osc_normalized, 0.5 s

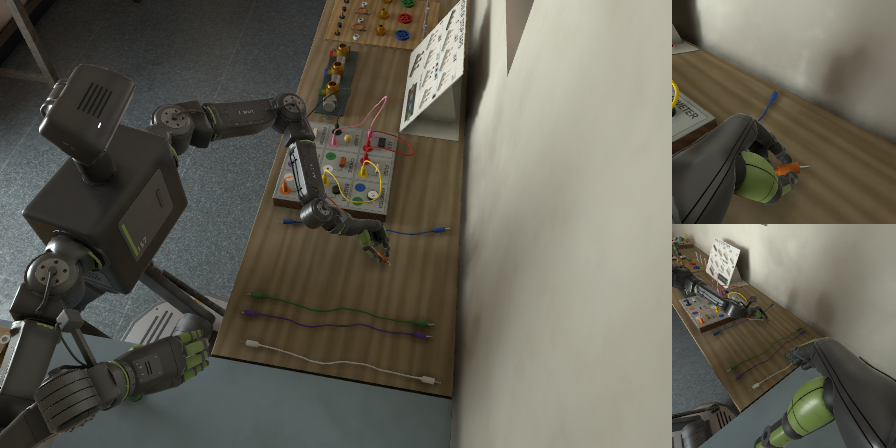R 323 -279 377, -31 38 -87, 77 64 1, 96, tips 15 -12 123, 21 106 124, 4 106 125, -13 107 122, -28 104 102. L 585 251 34, 62 -34 -71, -48 -88 0, 2, tips 15 -34 124, 16 -58 126, 7 -44 66, -10 -41 59, -21 -41 53. Base. Camera 698 -531 1247, -18 56 -81, 94 33 2

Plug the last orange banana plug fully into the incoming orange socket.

[0.000, 0.002, 0.001, 0.000, 0.000, 0.000, -1.00, 0.000, 0.000, 0.000, 0.000, 0.000, 0.000, 0.000, 0.000, 0.000, 0.000, 0.000, 0.000, 0.000, 0.000, 0.000, -0.082, 0.068, 0.364, 0.144, 0.186, -0.382, 1.00, -0.001, -0.006, 0.001, -0.001, 0.011, -0.003, 0.000, -0.007, -0.006, 0.004, -0.003, -0.009, -0.003, -0.004, -0.008, 0.000, 0.000, 0.000]
